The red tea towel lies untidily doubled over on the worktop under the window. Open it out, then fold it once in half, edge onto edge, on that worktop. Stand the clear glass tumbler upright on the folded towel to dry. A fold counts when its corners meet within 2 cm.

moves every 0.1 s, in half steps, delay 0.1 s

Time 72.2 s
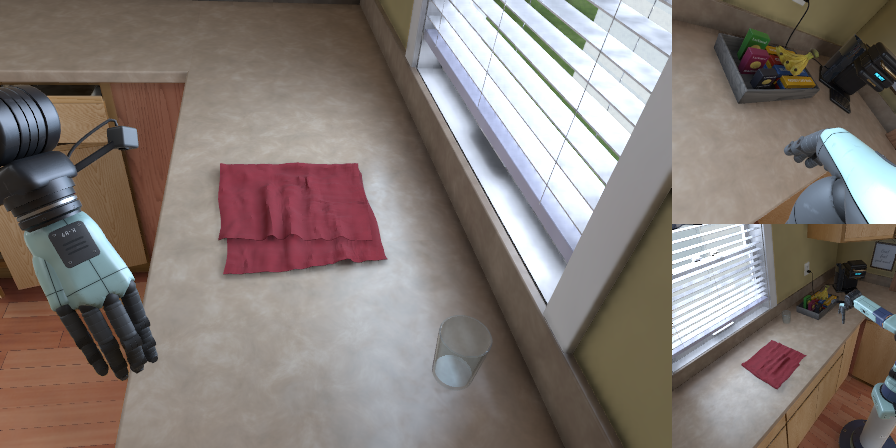C541 R449626342500600500569500428096t515488623i521606624m504606625r487607622l472604602e338574393

hold
Rm500498500
Ri498500500m500481499r500489501l500498501
Ri496500500m500456485r500458494l502476507
Ri495500500m502444462r502436467l506446496
Rm502457456r503447447l507438468
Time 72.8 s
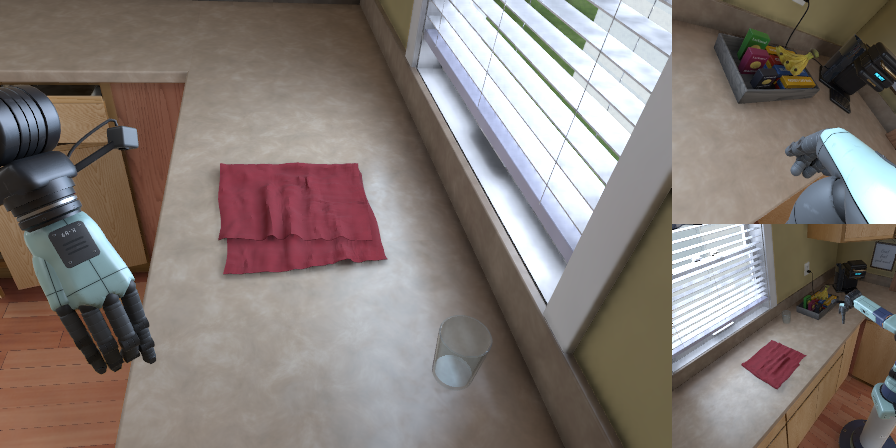C541 R449626342500600500569500428087t515488623i518605624m504574618r487579621l473591608e338574393

Ri498500500m502480467r502475452l504460454
Rm501495486
Rm500499493l501500485
Rt500501500i499499500m500500495r500500498l501500494
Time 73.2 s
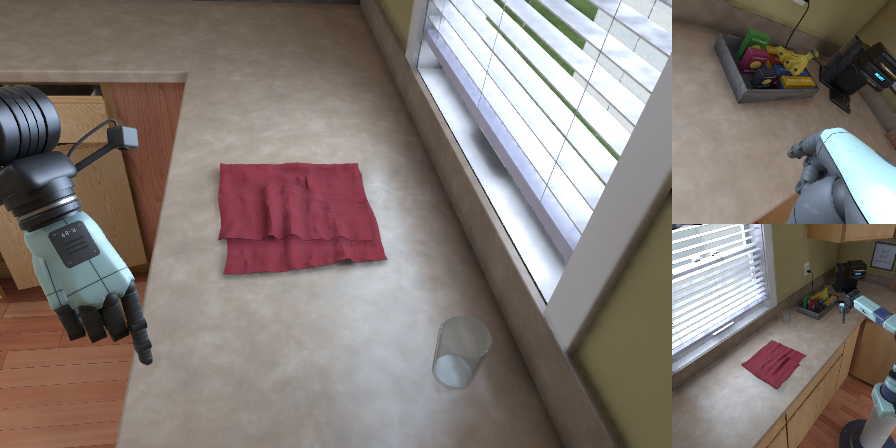C541 R449626342500600500569500428071t515488623i516605624m506543579r490540568l478539564e338574393

R506506513500498500500t500511501i499489501l501500496
R514516531500494500500t500512501
R528530560500490500500t500515501i500485501
R539542585500486500500t500513500i500487500
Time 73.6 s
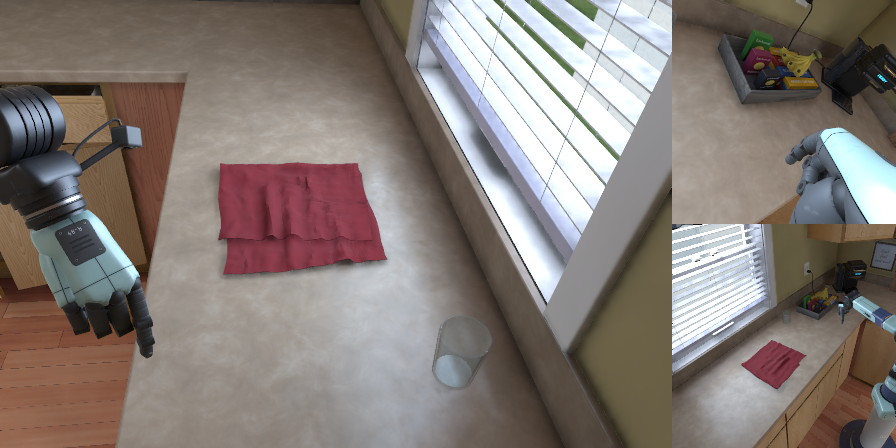C541 R451627344500600500570500429056t515498624i515595625m506543574r490540567l479539560e338574393

R548550604500482500500t500506501i501493501r500500499
R552556613500482500500t500520499i501481499m500500498r500500497l500500498
R555558617500480500500t500508500i500493500m501500500r500500499l500500499
R555560620500480500500t501521497i501480497m500500498r500501498l500500498
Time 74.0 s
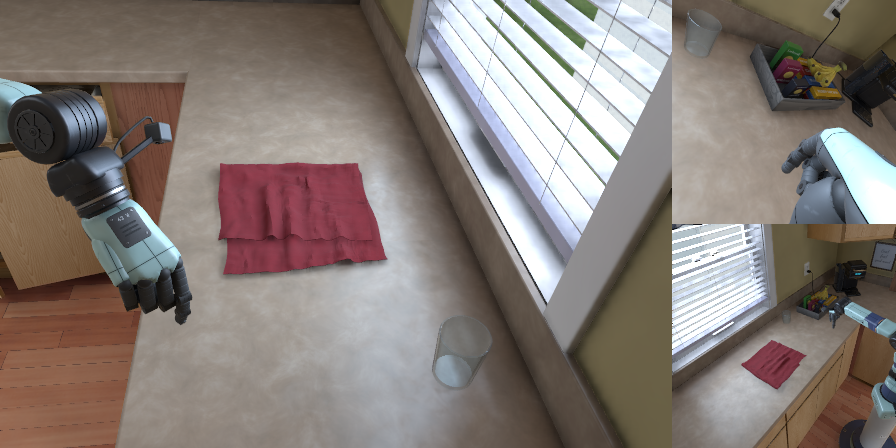C541 R458634360500600500576500435032t515514625i516578626m506543573r490540565l479539559e341577398

R555560620501480498500t500493500i500508500m500500501r500500501l500500501
R555560620501480498500
R555560620501480498500i499513501r500500502
R555560620500480500500m500500501
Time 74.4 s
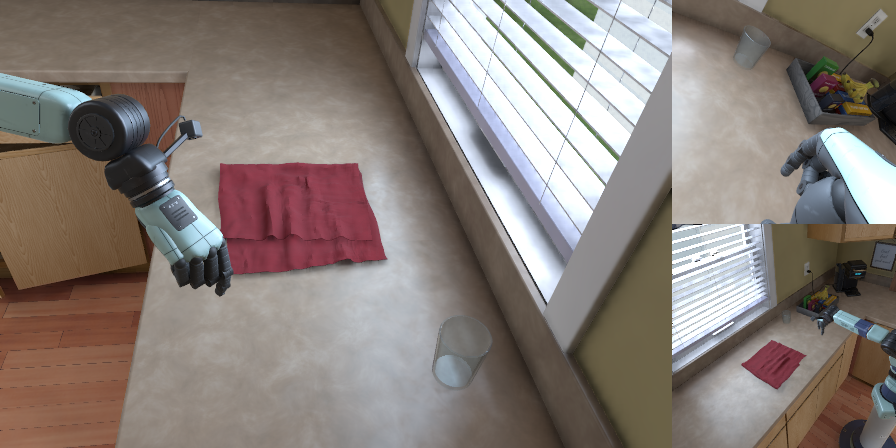C541 R466644378500600500583500444034t515513624i516581625m506543574r490540565l478539559e347581405

R555560620500480500500
R555560620502478501500
R555560620503478499500
R555560620503480499500e548544533
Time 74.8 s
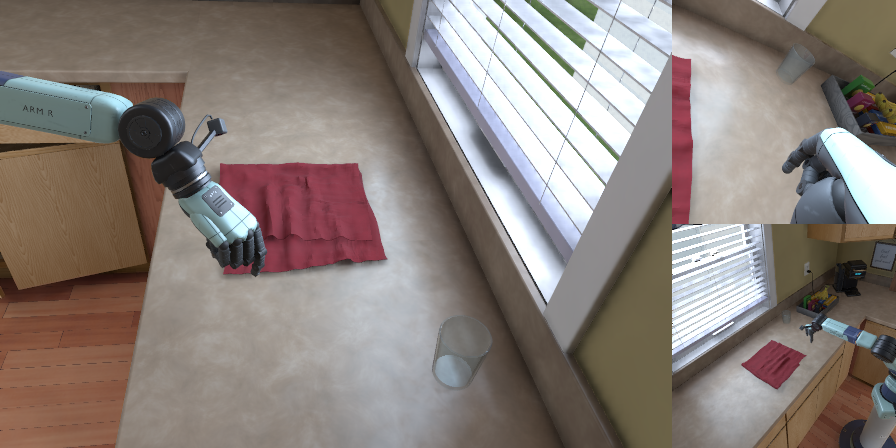C541 R475653397500600499588500453038t515510624i515583625m506543574r490540566l478539559e353588412

R553566616501482498500e549548535
R549574607500486500500
R539578588500490500500
R528576563
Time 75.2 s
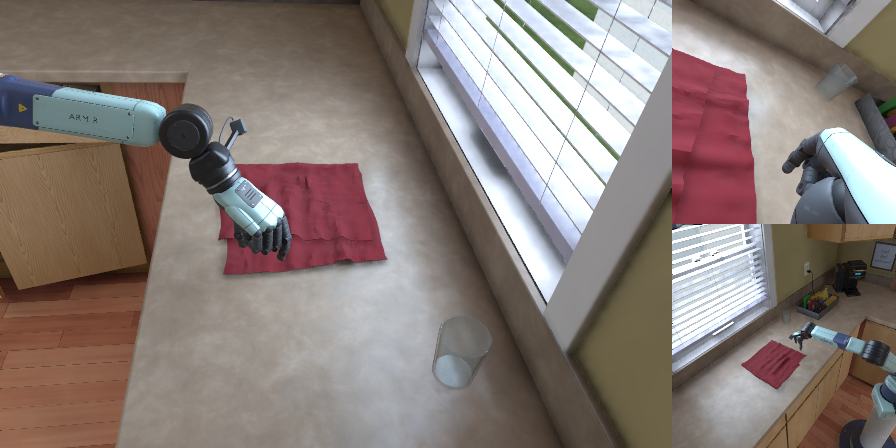C541 R483663415500600500592500462038t515510624i515583625m506543574r490540566l478539559e361595418

R516564540
R509552521
R504534509
R501520503
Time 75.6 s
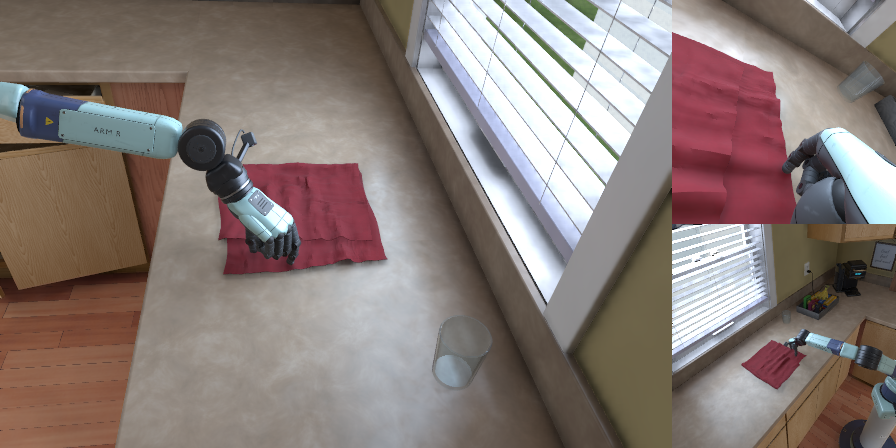C541 R486673422500600500593500463038t515510624i515583625m506543574r490540566l478539559e365602422

hold
hold
R499504497
R496506484
R492508465500498500500i500501500
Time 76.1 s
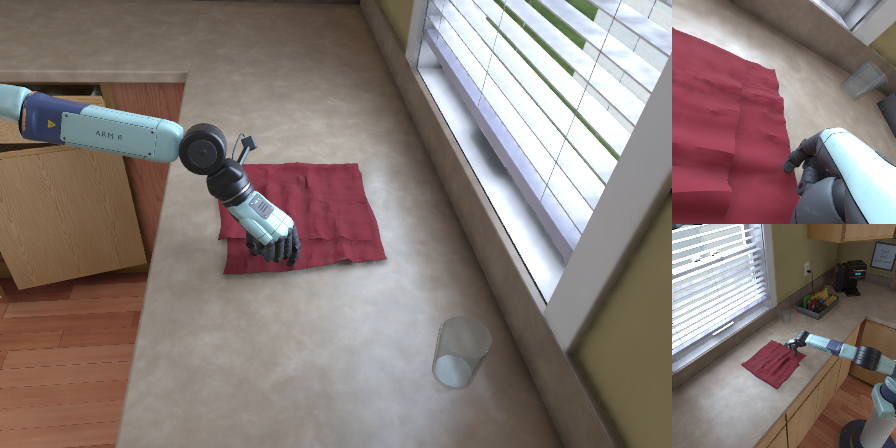C541 R486674422500600500593500463038t515510624i515583625m506543574r490540566l478539559e366603423

R488508440
R485508422t499501500
R483508409500500500500
R482508404t498502500
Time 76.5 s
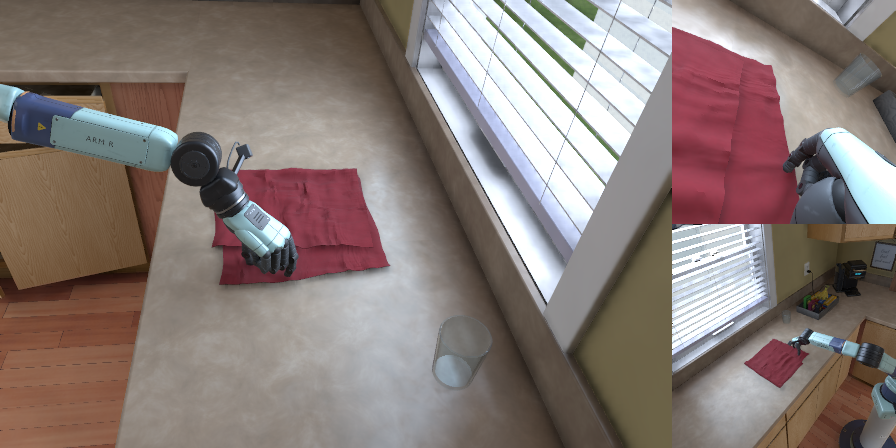C541 R485674413500600500593500464039t516509624i515584625m506543574r490540566l478539559e365600420

R483508402t498502500
R483508402
R483508409
R484508424t498502500
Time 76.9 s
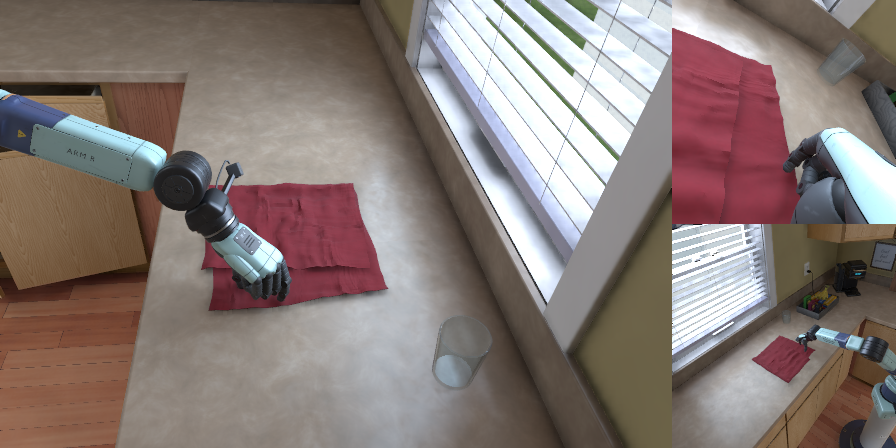C541 R482674399500600501593500464038t516510624i515584625m506543574r490540566l478539559e365594414

R487508446e503478471
hold
R495508485t498501500
hold
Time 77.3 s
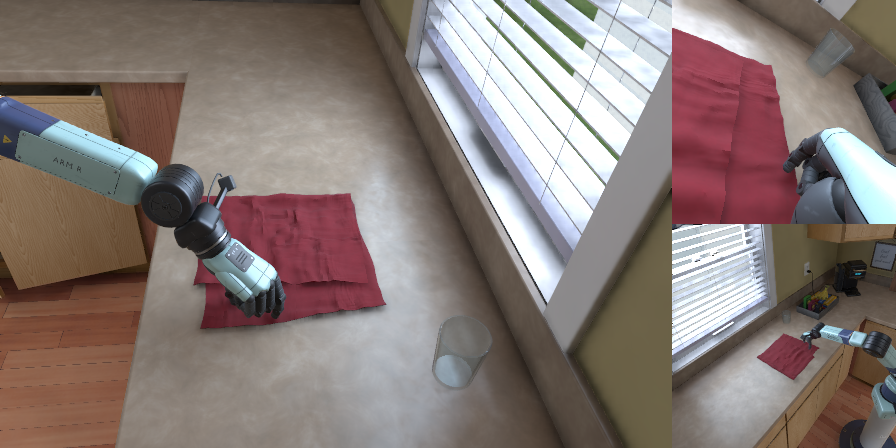C541 R481674391500600501593500464038t515511624i515584625m506543574r490540566l478539559e365590410

Ri500499500
hold
R498506496t498501500
R498490496
R498472496
R497450501500502500500
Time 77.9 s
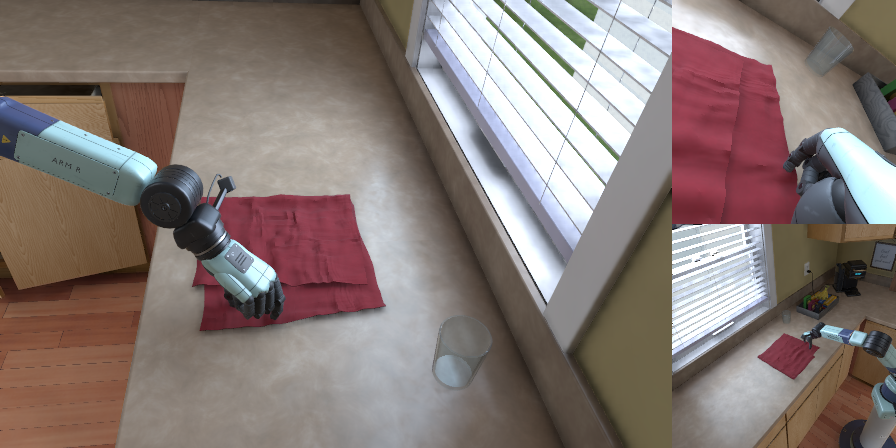C541 R481674390500600500593500464037t514511624i515583625m506543574r490540566l478539559e365590409

R494436503500506500500t501505500i500494500
R483436509500518500500t501511500i500488500
R470444515500532500500t501511500i500488500
R460456521499542502500t501510500i500488500
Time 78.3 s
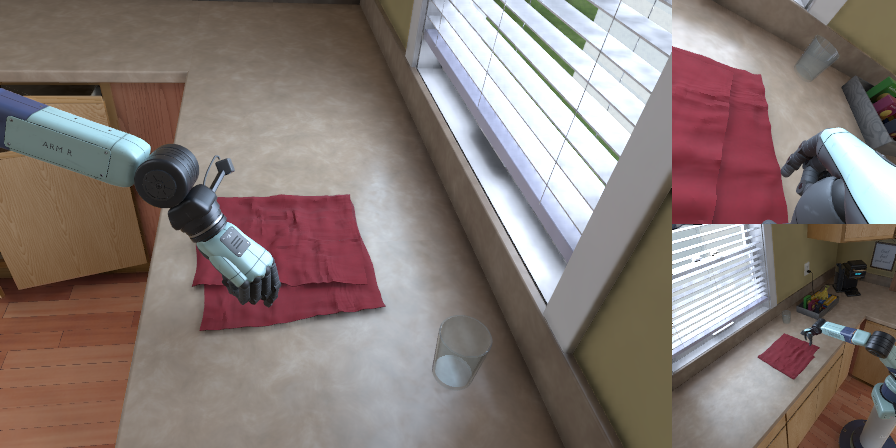C541 R479665391500600501591500459026t514518624i515575625m506543574r490540566l478539559e361588409

R454466524497546501500t501508500i500495500
R453472526497548501500t500502500i500495500
R453474526498548499500t500503500
R454478524498550499500t500502499i500495499l501500500
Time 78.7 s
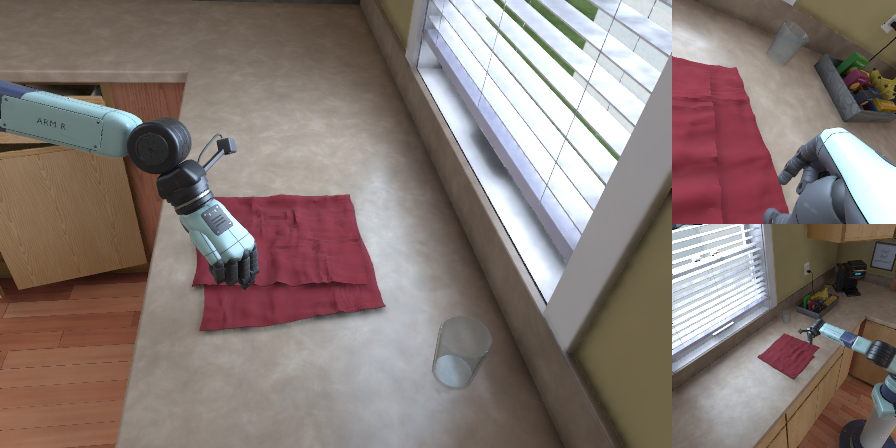C541 R472660394500600500579500438014t515526624i515567626m506543574r490540566l478539559e355593418

R452484523500550500500t501513497i502487496m500500498r500500498l501500498
R449494524499550502500t500504499i500495499m500500499r500500499l501500500
R448504525499548502500t501510498i501491498m500500498r500500498l500500498
R447516524499548502500t500495502i499507502m500500501r500500501l500500501
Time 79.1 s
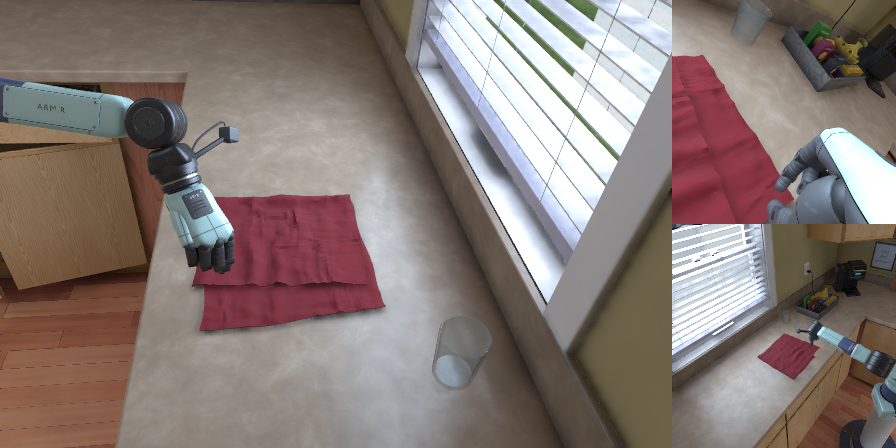C541 R465657398500600500559500420002t515533623i516558623m506543573r490540565l479539559e350599425

R445524523500548500500i499507502e483538534
R445528523500550500500t499493502e485536530
R443530522500550500500
R446528522499548502500
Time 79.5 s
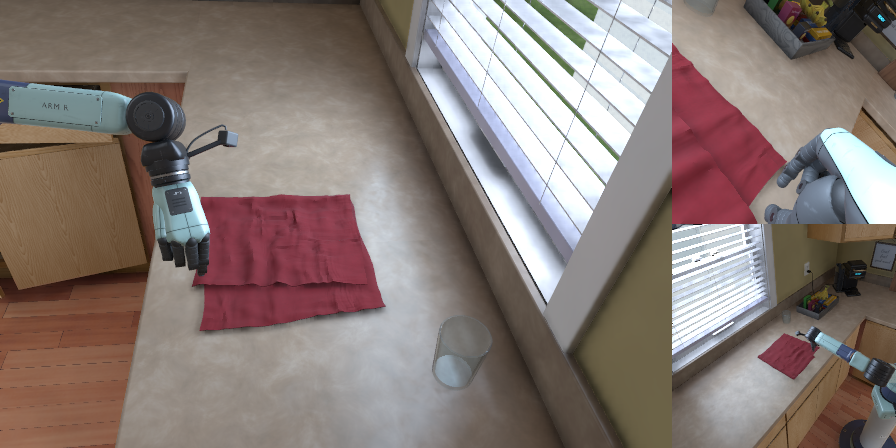C541 R456661402500600500536500407010t515529624i515565626m506543574r490540566l479539559e347605431

R449528521499544502500
R457524519499536502500
R467518513500528500500
R479510509500518500500
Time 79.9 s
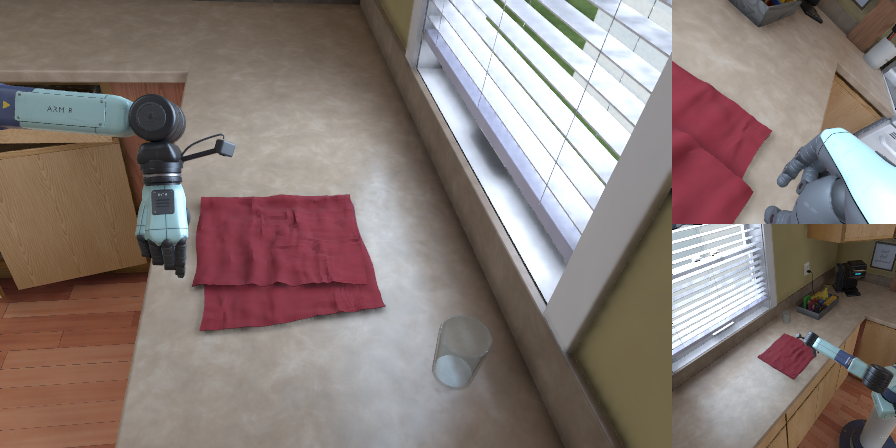C541 R448665405500600499514499401011t515528625i515565626m506543574r490540566l479539559e346611435

hold
R496502502
hold
hold
R519514511
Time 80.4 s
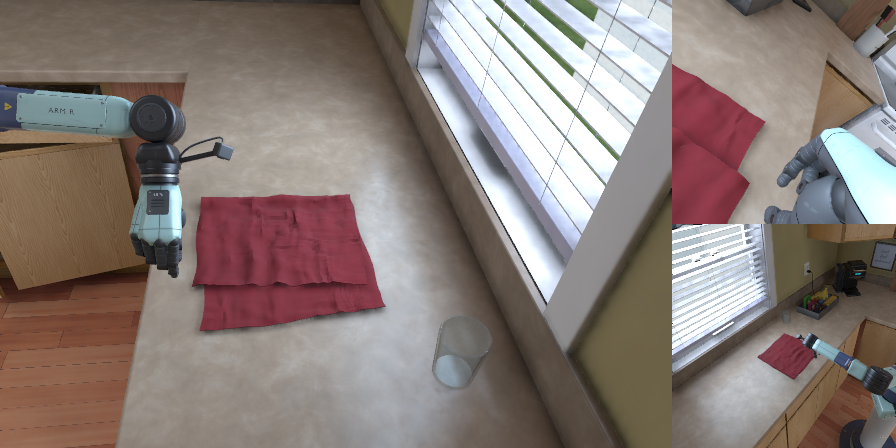C541 R446666406500600499508499400011t515528625i515565626m506543574r490540566l479539559e345613436

R535526520502500501500
R542538527
R535544523
R523542516
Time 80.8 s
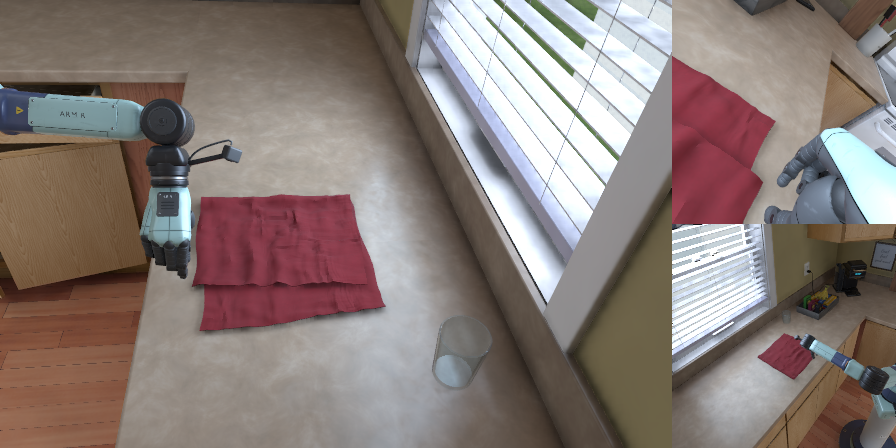C541 R450669408500600500508500400011t515528625i515565626m506543574r490540566l479539559e349615437

R512538507
R505526503
hold
Rt501503500i500499500
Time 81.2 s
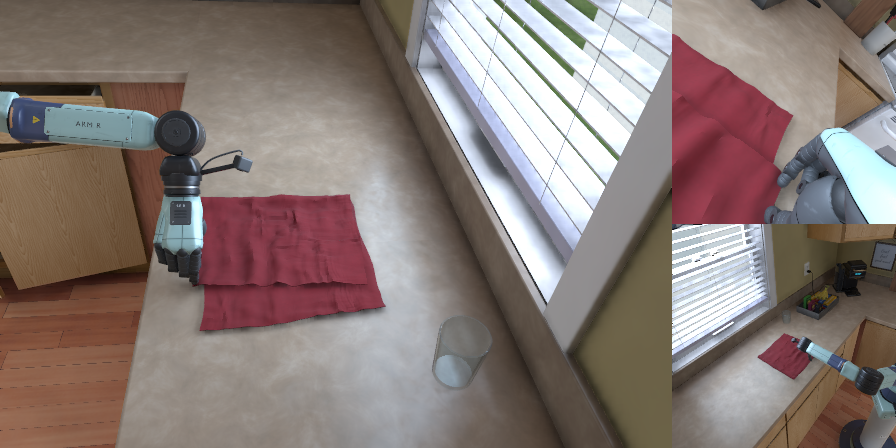C541 R453674410500600500508500400011t515528625i515565625m506543574r490540566l479539559e352618438

R500510500t501508498i501493498m500500499r500500499
Rt502514496i502488496m500500497r500500497l500500497
Rt502516495i502485495l501500497
Rm500500497r500500497
Ri501495498m500500497r500500497l501501497
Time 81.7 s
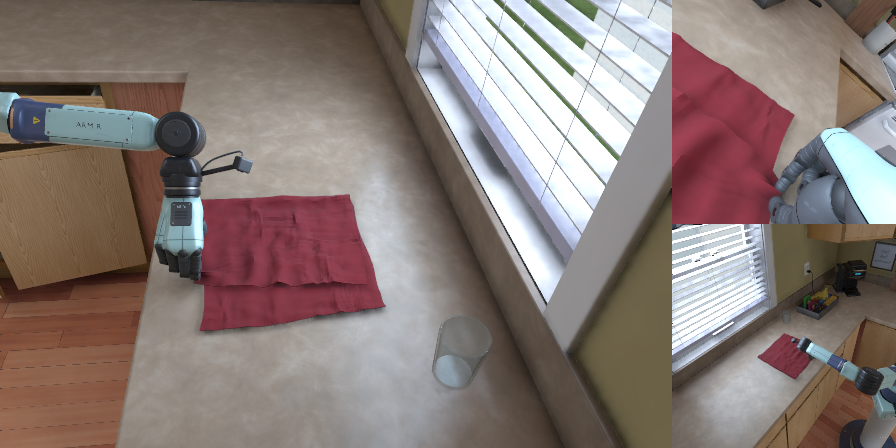C541 R453675410500600500508500400000t516539621i517554622m506543572r490540564l479539557e352618438

Rm500500497
Rt501507498i501494498m500500497r500500497
Rm500500497r500501497l500500498
Rm500500497l500500498
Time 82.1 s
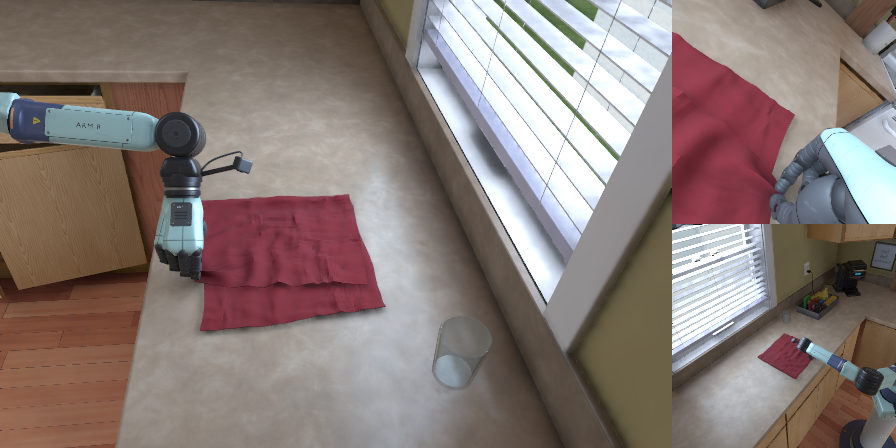C541 R453675410500600500508500400000t516540622i517554622m507544568r490540560l479540554e352618438

Rt501508498i501493498m500500497r500501497l500500498
Rm500500497l500501498
Rm500501498r500501498
Rt501509497i501492497m500501498
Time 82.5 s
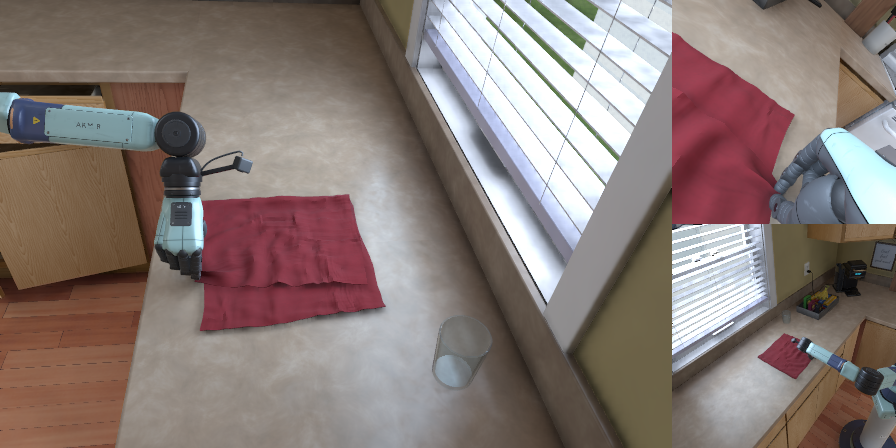C541 R453675410500600500508500400000t516540622i517554623m507544564r490541557l478541552e352618438

Rr499501499l500501499
Rr499502499
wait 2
R498494503
R498480508500498500500
R496460519500492500500
R496444530500484500500
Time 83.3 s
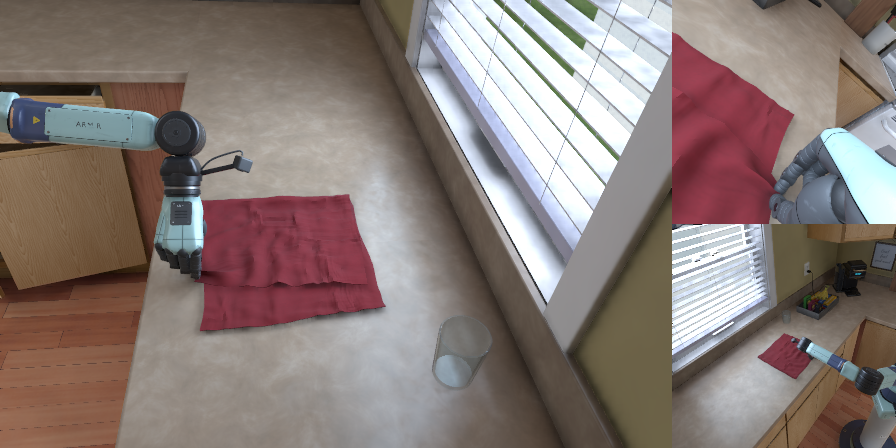C541 R453674410500600500508500400000t516540622i517554623m507545563r490543556l478542550e352618438

R496442535500478500500
R494450534500478500500
R495468525500484500500
R498482515
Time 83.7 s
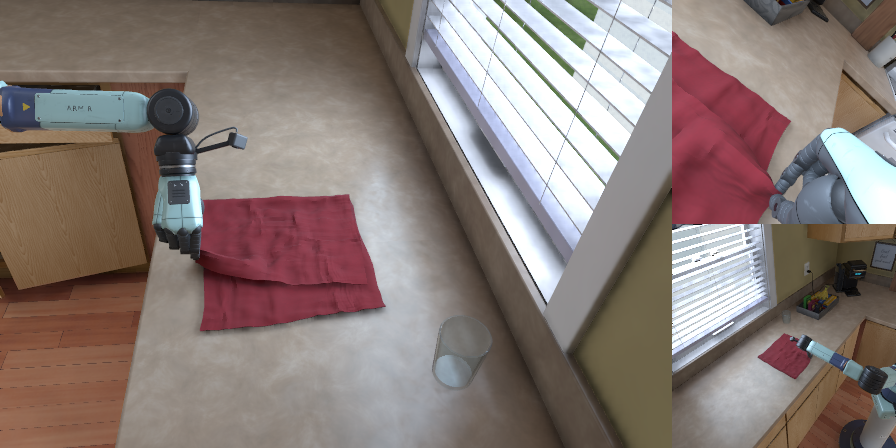C541 R452666415500600500518500402000t516540622i517554623m507545563r490543556l478542550e349614437

hold
hold
hold
hold
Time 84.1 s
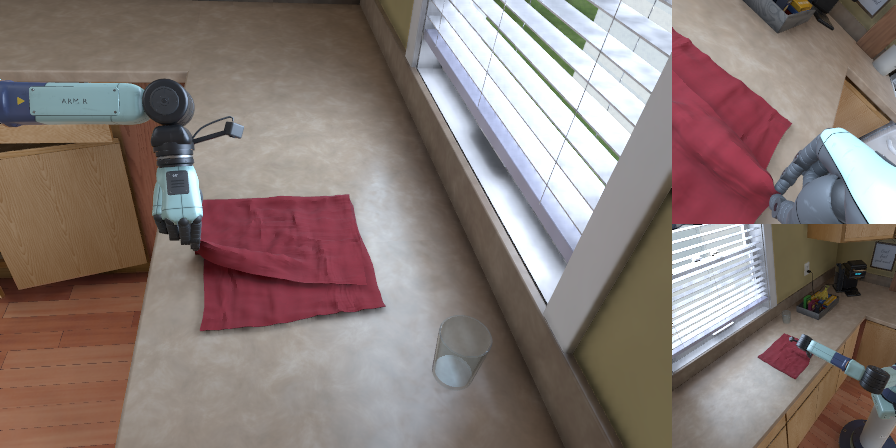C541 R452664417500600500522500402000t516540622i517554623m507545563r490543556l478542550e348613436

R494478518500488500500
R489456535500478500500
R483430557500464500500
R479414571500456500500
R477404579500450500500e453448470
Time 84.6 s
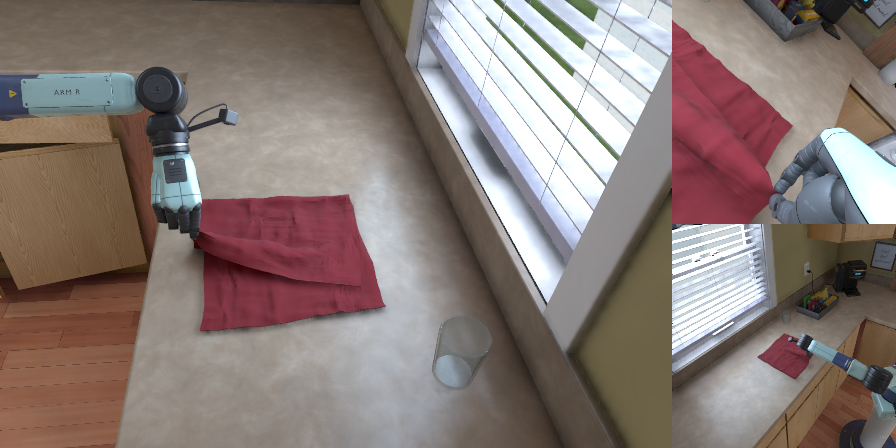C541 R451659421500600500530500405000t516540622i517554623m507545563r490543556l478542550e345611435

R477400584500448500500
R477398584501448498500
R476396585501448498500
R476396585501448498500
